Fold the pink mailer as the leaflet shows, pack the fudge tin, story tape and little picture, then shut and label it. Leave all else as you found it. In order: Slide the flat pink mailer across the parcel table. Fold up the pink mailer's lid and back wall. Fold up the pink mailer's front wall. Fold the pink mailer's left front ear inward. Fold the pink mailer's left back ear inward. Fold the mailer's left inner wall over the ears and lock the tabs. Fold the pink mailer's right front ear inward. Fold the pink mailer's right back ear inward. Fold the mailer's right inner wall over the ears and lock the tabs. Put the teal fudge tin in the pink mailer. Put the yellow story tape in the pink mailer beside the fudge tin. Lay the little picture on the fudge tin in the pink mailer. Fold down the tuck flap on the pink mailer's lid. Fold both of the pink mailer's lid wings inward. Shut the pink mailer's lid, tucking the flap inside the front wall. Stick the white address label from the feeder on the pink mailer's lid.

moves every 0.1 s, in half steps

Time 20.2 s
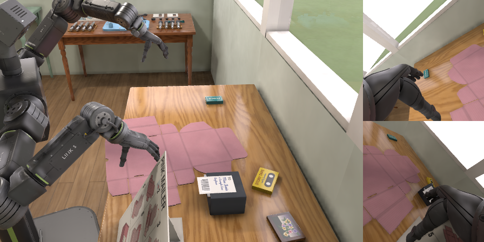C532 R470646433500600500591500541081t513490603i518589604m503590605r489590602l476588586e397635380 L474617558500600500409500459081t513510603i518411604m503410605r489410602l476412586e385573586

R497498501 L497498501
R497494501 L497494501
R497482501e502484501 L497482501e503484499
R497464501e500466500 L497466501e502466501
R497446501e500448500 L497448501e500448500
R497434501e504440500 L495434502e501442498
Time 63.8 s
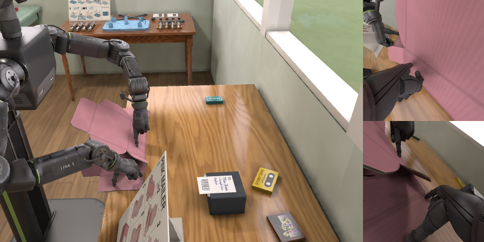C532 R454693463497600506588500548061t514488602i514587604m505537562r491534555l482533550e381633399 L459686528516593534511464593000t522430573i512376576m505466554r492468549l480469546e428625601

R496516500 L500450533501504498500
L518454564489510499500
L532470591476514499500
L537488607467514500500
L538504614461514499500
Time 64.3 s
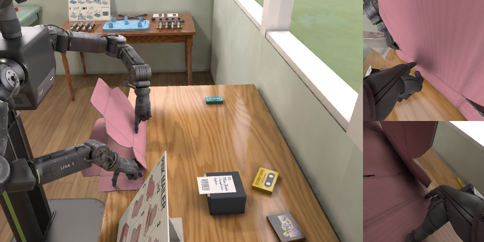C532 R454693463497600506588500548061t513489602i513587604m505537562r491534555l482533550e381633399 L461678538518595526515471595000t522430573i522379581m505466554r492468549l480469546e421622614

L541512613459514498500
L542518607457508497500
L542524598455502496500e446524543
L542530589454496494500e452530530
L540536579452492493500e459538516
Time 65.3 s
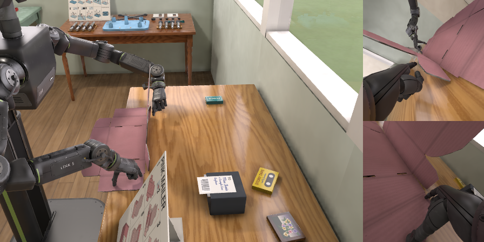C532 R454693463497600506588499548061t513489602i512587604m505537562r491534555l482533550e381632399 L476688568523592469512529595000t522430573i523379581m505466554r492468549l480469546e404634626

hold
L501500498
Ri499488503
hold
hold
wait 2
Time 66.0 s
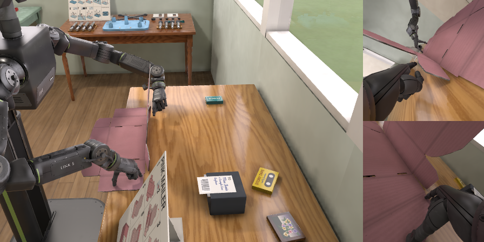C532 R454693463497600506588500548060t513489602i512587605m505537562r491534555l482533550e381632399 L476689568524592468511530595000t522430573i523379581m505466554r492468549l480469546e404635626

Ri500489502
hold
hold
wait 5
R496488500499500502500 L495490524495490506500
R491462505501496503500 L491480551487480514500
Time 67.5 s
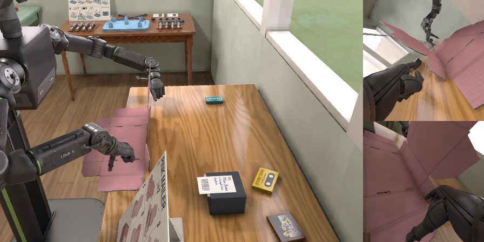C532 R449678470492599508574501567059t513490603i512587605m505537562r491534555l482533550e383627397 L470682586518590460481543588000t522430573i523379581m505466554r492468549l480469546e393631635

R469438551507454508500 L417480575482464520500
R468438553507454508500 L403482573482464518500
R471442551506456505500 L403484569482468518500e397448544
R480460537505468504500 L430488548488478512500e430464526
L462494524
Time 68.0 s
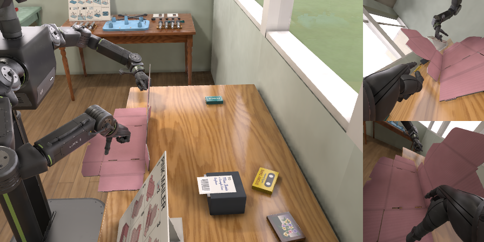C532 R443667480485599508552500586061t512489603i513588604m505537562r491534555l482533550e390628399 L453679600517587453457549576000t522430573i523379581m505466554r492468549l480469546e373621645

hold
hold
hold
R496498498
hold
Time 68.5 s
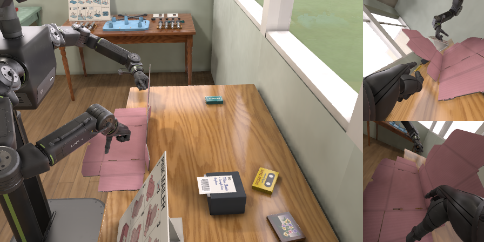C532 R443666480485598509551500586061t512489603i513588604m505537562r491534555l482533550e390628400 L452679600517587453456549575000t522430573i523379581m505466554r492468549l480469546e371620646

hold
L497500501
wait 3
B499500500
B490499501
B475498502
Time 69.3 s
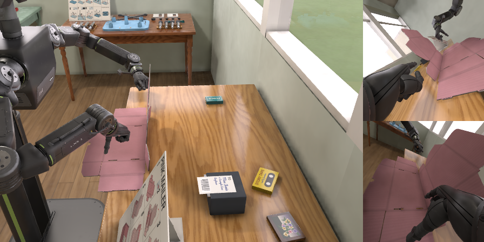C532 R441667480484598508551501586061t512489603i513588604m505537562r491534555l482533550e389628400 L450680600516587453456549575000t522430573i523379581m505466554r492468549l480469546e370620645

B462497502
B458497503
B464497503
B480498501
hold
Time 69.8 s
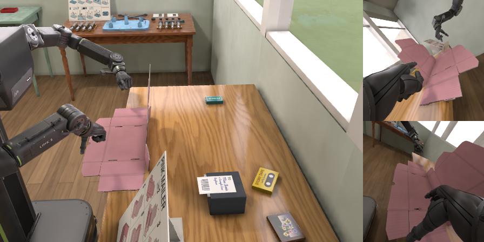C532 R422666479485599508550500587061t512489603i513588604m505537562r491534555l482533550e373628398 L431678599518586453456550575000t522430573i523379581m505466554r492468549l480469546e351620643

hold
hold
hold
hold
hold
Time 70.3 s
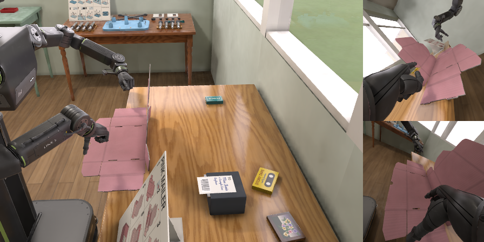C532 R424666479485598508550500587061t512489603i513588604m505537562r491534555l482533550e373628398 L433679599517587453456549575000t522430573i523379581m505466554r492468549l480469546e352620644

hold
hold
R500500500
hold
hold
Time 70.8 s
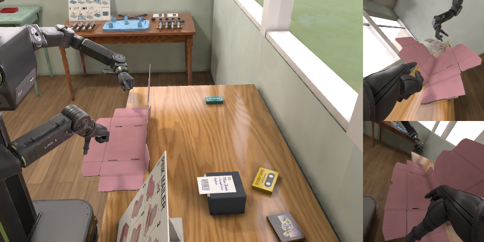C532 R425666479485598508550500587061t512489603i513588604m505537562r491534555l482533550e373628398 L433679599517587453456549575000t522430573i523379581m505466554r492468549l480469546e352620644

hold
hold
Le499512497
Le487526494
Le483542490
Le477554484
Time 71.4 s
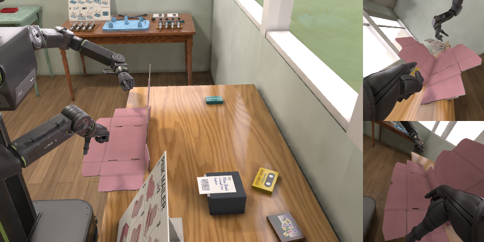C532 R425667479485598508550500587061t512489603i513588604m505537562r491534555l482533550e373628398 L433679599517587453456549575000t522430573i523379581m505466554r492468549l480469546e350623643

Le477564478
Le476574471
Le478582463
Le481588456
Le487592445
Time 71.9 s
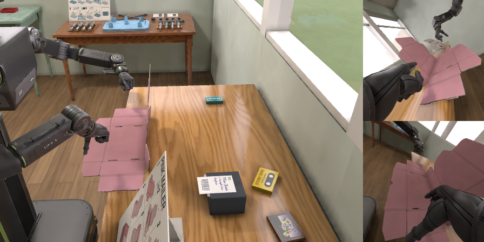C532 R425667479485598508550500587061t512489603i513588604m505537562r491534555l482533550e373628398 L433679599517586453456550575000t522430573i523379581m505466554r492468549l480469546e345638637

Le494594435
L497500501e501580438
Le505550458
hold
hold
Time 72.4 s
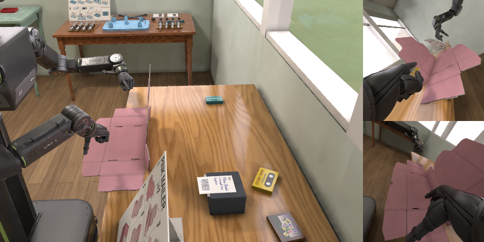C532 R425667479485598508550500587061t512489603i513588604m505537562r491534555l482533550e373628398 L433679599517586453456550575000t522430573i523379581m505466554r492468549l480469546e345652627

hold
hold
R514514527500488496500 L459514480493496501500e454494507
R528528551499476493500 L421528462484492501500e411500497
R541538575498466490500 L387540448477488502500
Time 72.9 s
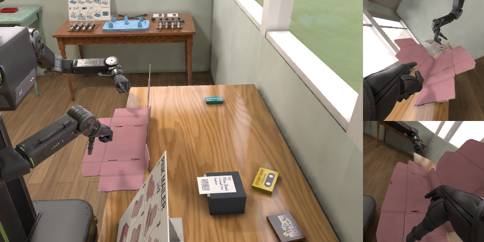C532 R428669483486599507543500590061t512489603i513588604m505537562r491534555l482533550e376631401 L426682595518584449454553571000t522430573i523379581m505466554r492468549l480469546e339652627

R544540583497462488500 L378542444474488503500
R546542584497462488500 L377542441473486505500
R546542584497462488500 L378544439472486502500
R546542584499464488500 L385550434473486500500
R548542585499464488500 L395558427472486498500e404518409
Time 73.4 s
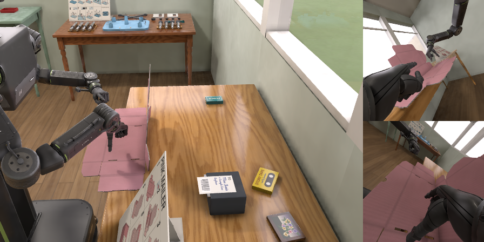C532 R438678501492600502517499599061t512489603i513588604m505537562r491534555l482533550e391642419 L401691582523573436446564555000t522430573i523379581m505466554r492468549l480469546e312656615

R547542587498462486500 L413572418472486493500e426524400
R546542584498464486500 L429584412474484490500e448532391
R539542572499468488500 L448592406474482485500e471540384
R530542557500476491500 L462596404477482484500e494542388
R518540536 L482592400477482482500e517538415
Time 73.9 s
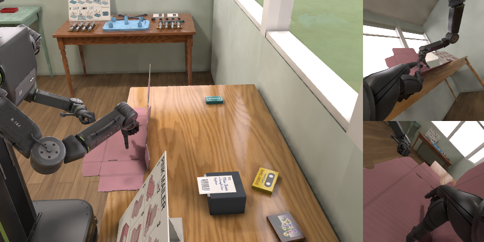C532 R447688516499600500494500600061t512489603i513588604m505537562r491534555l482533550e402646437 L389709563538557427447578534000t522430573i523379581m505466554r492468549l480469546e302663592

R509538518500494496500 L501586401483484485500e536536444
R502536505 L534562412487490489500e552534476
R498534499 L559540428e560532496
R498524499 L555518455e547522503
Le525510503
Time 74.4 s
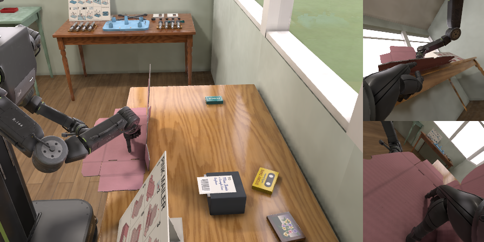C532 R448693518501600500492500600062t512488603i513589604m505537562r491534555l482533550e402648441 L397719548546549426451583525000t522430573i523379581m505466554r492468549l480469546e312670585

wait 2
R499514497499500502500t501502501
hold
Rt501503501i499500500
hold
Rt501503501 L504500502
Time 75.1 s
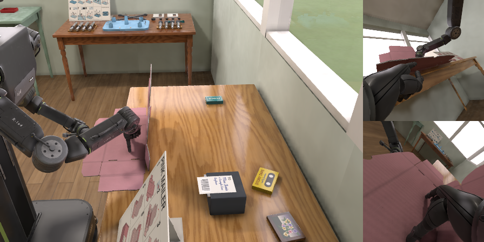C532 R448693518500600500492500600062t512488603i512589604m505537562r491534555l482533550e402648441 L397719547545550426450583525000t522430573i523379581m505466554r492468549l480469546e313670585

hold
Rt502503501i501500500
Rt502504501
hold
Rt504504502
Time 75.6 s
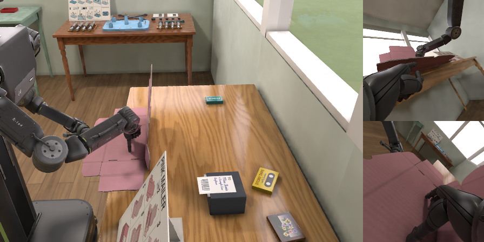C532 R448693518500600500492500600062t512489603i513589604m505537562r491534555l482533550e402648441 L398719548545550426450583525000t522430573i523379581m505466554r492468549l480469546e313670585

Rt503504502
L500488500501502503500
L496468500500508509500
L494448504498516519500
Rt502505502 L493440505496522527500
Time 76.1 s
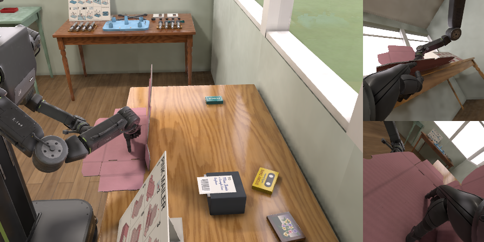C532 R448693518500600500492500600062t513488603i513589604m505537562r491534555l482533550e402648441 L397715548540552424448581527000t522430573i522380582m505466554r492468549l480469546e311669588

L498436508495526533500e503468590
L503436508496528536500
L508438511500528538500
Rt503506502 L512440512506524538500
Ri501501500 L514442513512518539500
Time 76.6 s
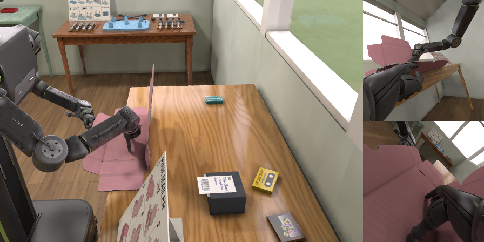C532 R448693518501600500492500600062t513488603i512589604m505537562r491534555l482533550e402648441 L396703550511558419435566538000t522430573i521385588m505466554r492468549l480469546e314661608

L516444512517512539500
L518446513521508539500
L521448512524506538500
L525450512524504538500
Rt502506502 L528452511524504538500e593416583
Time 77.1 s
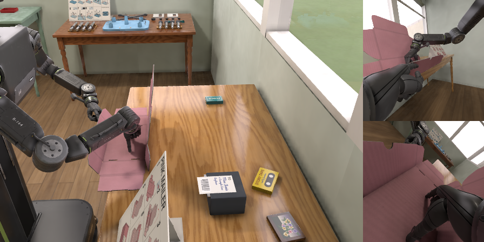C532 R448693518501600500492500600062t513489603i512590604m505537562r491534555l482533550e402648441 L399693553487569429423538551000t522430573i522385588m505466554r492468549l480469546e326648628

L531458508527502531500e594422568
L535466506533500518500e584436547
Rt503506502 L536474499539502506500
L538478494543504494500
L539482488544506488500
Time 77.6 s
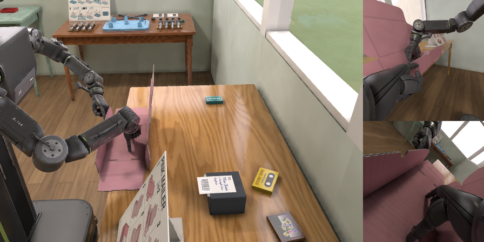C532 R448693518501600500492500600061t513489603i512590603m505537562r491534555l482533550e402648441 L404686554475581447421514559000t522430573i524385587m505466554r492468549l480469546e343636638

Ri502499501 L542486482545506486500
L546490473545508484500
L549492457545508484500
Rt503507502 L553492446545512486500
Ri502498501 L554494435544512488500
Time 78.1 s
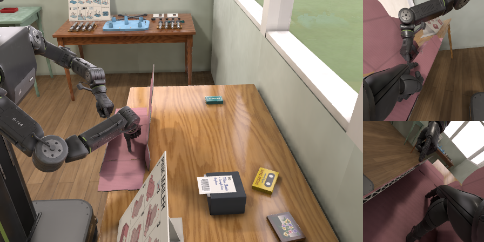C532 R448693518501600500492500600061t513489603i512590603m505537562r491534555l482533550e402648441 L411685550481595474426504567000t522430573i525382585m505466554r492468549l480469546e355645631

L551496445542514491500
L548500465538514499500e598516443
L540504486534512503500e588492465
L533510500528510507500e570482478
L523516502520506505500e547484485
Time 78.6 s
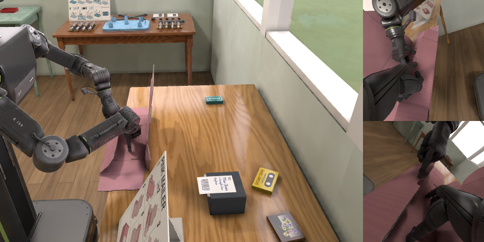C532 R448693518501600500492500600061t513489603i513590604m505537562r491534555l482533550e402648441 L421685543483598503433486573000t522430573i526380582m505466554r492468549l480469546e373649621

Rt502507502i502497501 L517524502e529488492
L511532501e514496494
L509536500
L508538502
L509540500
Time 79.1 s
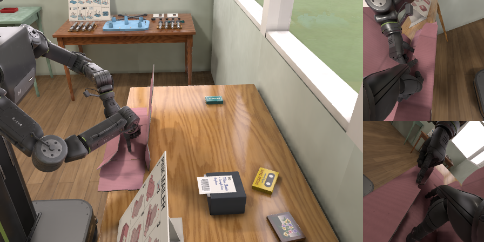C532 R448693518501600500492500600061t512489603i512589603m505537562r491534555l482533550e402648441 L423688543485599505435486574000t522430573i532375575m505466554r492468549l480469546e375647621

L509540500
Rt504507502
hold
hold
hold
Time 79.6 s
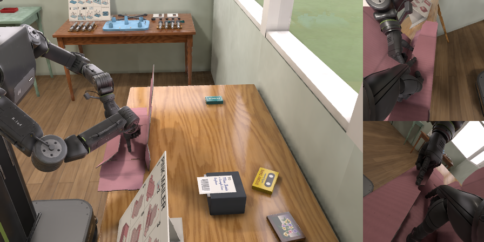C532 R448693518501600500492500600062t512489603i512589603m505537562r491534555l482533550e402648441 L423691543486599502435489575000t522430573i533373570m505466554r492468549l480469546e373648622

Ri504497502
Rt505508502
hold
hold
L507508499
L509496500514498511500
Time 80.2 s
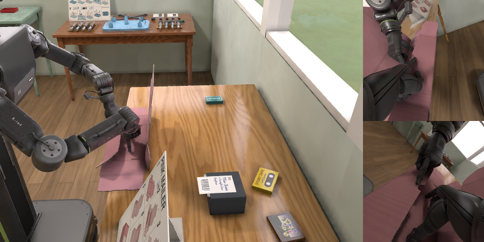C532 R448693518501600500492500600061t512489603i513589604m505537562r491534555l482533550e402648441 L423691543486599502435490575000t522430573i533373571m505466554r492468549l480469546e373648622

L509484500e536486491
Rt505509502 L506476505514500509500e538472500
L489466519512508503500e520460518
Rt504507502i502496501 L468456538510520498500
Rt504505501 L450458554508530493500
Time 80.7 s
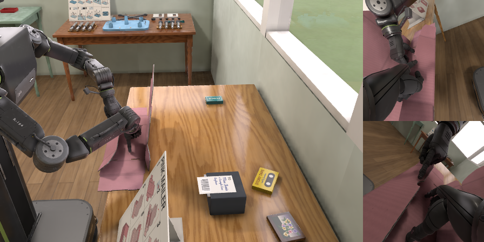C532 R448693518500600499492501600061t514490603i514590604m505537562r491534555l482533550e402647441 L422684546485599508439485578000t522430573i527378579m505466554r492468549l480469546e376642625

Rt503504500 L442466561507536490500
L437486563506540487500
Rt503504500i501495501 L440500560503540488500
Ri500493502 L457506544502528492500
Rt503504500i500492502 L475506524
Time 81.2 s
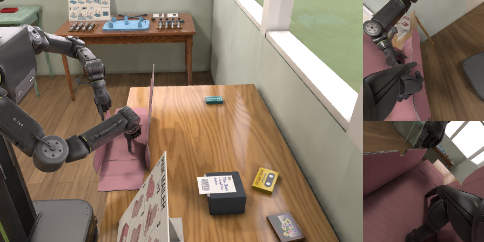C532 R448693518501600500492500600062t513489602i514590603m505537562r491534555l482533550e402647441 L410681558496599513459487590000t522430573i523379581m505466554r492468549l480469546e364631637

Ri500490503 L492502507501506498500
Ri501488504 L497502501
Ri501487504
Rt503505502i501486504
Rt503506502
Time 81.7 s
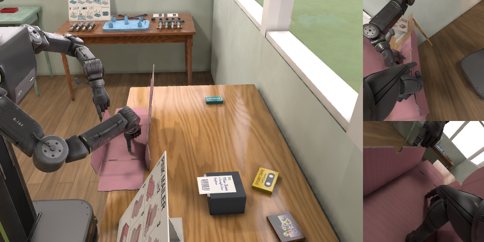C532 R448693518500600500492500600061t514489602i513588604m505537562r491534555l482533550e402648441 L409681559498599513462487591000t522430573i523379581m505466554r492468549l480469546e363630638

hold
hold
hold
Rt502506501
hold
Rt502505501i500488503
Rt502505501
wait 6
Ri501489502
hold
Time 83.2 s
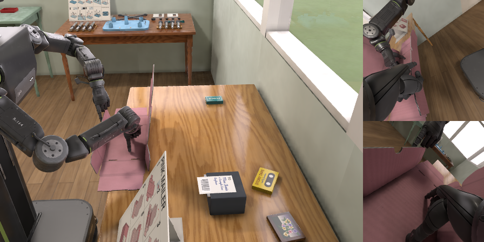C532 R448693518500600500492500600061t514489602i513587604m505537562r491534555l482533550e402648441 L409681559498599513462487591000t522430573i523379581m505466554r492468549l480469546e363630637

hold
hold
Ri501488503
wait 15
Rt502505501
hold
Rt501505501 L510496489499494502500
L525492476499484506500
L538492463500476509500
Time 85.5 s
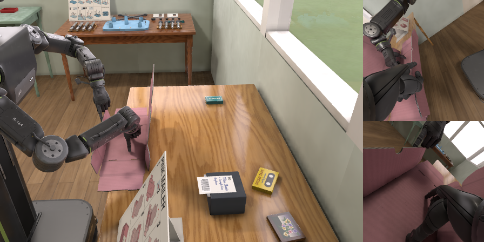C532 R448693518500600501492499600061t513489602i513588604m505537562r491534555l482533550e402648441 L410681558496599513459487590000t522430573i523380582m505466554r492468549l480469546e365631636

L546496455499472511500
L548504452499470511500
Ri501488503 L543512452499468511500
L539516456500472509500
L531518464499478506500
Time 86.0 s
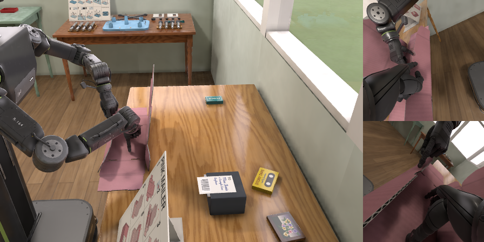C532 R448693518500600501492499600061t513489602i513588604m505537562r491534555l482533550e402648441 L419682549485598510443483580000t522430573i524380582m505466554r492468549l480469546e375640627

L526518473500482504500
L522518477500486504500e522510477
L519518483501488503500e520502485
L514522489e517496493
L510526494e509500495
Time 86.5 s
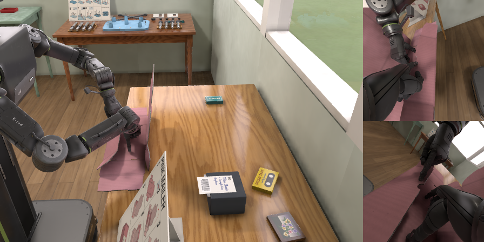C532 R448693518501600501492499600061t513489602i512587604m505537562r491534555l482533550e402648441 L423685544482598508436482575000t522430573i527380582m505466554r492468549l480469546e379642623

L507530499
L507532499
L506534501505498504500
L507538499
L507540499
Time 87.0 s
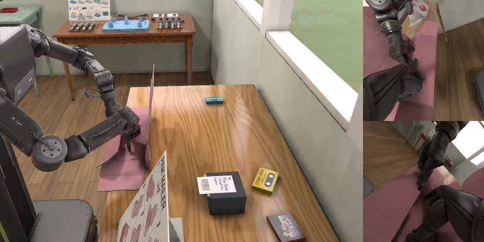C532 R447693518501600501492499600060t512489602i512587604m505537562r491534555l482533550e402648441 L424689544485599505436486575000t522430573i533375574m505466554r492468549l480469546e378642623

Ri503489503 L507538499
hold
Rt503504500
Ri504489502
Rt503504501
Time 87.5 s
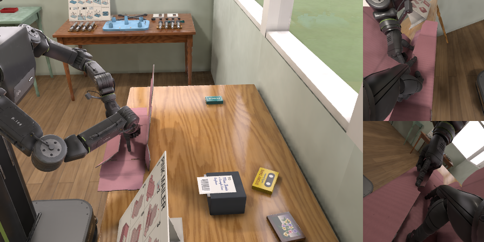C532 R447693518501600501492499600059t513490602i512586605m505537562r491534555l482533550e402648441 L424691544486599502436490576000t522430573i536373569m505466554r492468549l480469546e376643623

Rt503503501
Ri504489503
Lr500501500
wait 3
Rt503503500 Lr500499500
hold
hold
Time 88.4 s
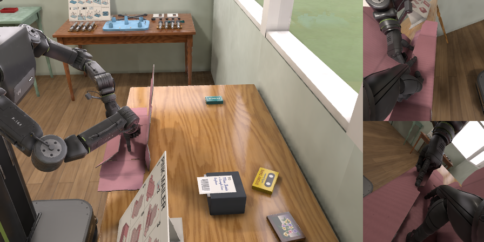C532 R448692518501600501493499600058t513490602i513586605m505537562r491534555l482533550e402648441 L424691544486599502436490576000t522430573i536373569m505466554r492468549l480469546e376643623

hold
hold
hold
Lr500501501
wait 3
Lr500499500
Rt503503501
Lr500498499
Lr500498499
hold
hold
Rt503502500 Lr500501501
Lr500503502
Lr500504502
Lr500504502
Lr500501500
L504512500r500498499
L504498500
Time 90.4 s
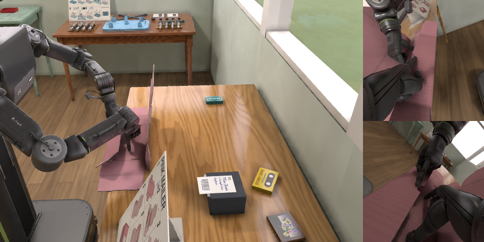C532 R448692518501600501492499600058t514491602i513585605m505537562r491534555l482533550e402648441 L424691544486599502436489576000t522430573i536373570m505466554r492470550l480469546e376643623

L503486499r500498499
L503476499
Rt502503501 L489466510513502506500
L471456528511512501500
L455456547507524495500
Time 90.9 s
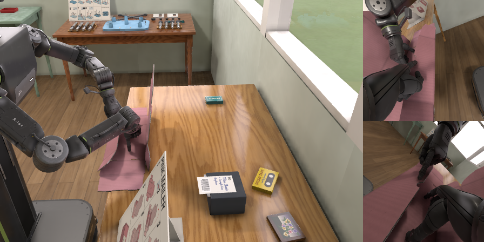C532 R448692518500600501492499600058t515491602i515586605m505537562r491534555l482533550e402648441 L422684546485598508439484578000t522430573i526378580m505466554r492468549l480469546e378640624

L446462556504532491500
Rt500502500 L447476554504532491500
Ri500490502 L454488545504528491500
L460498536503524493500
L465506532501522494500
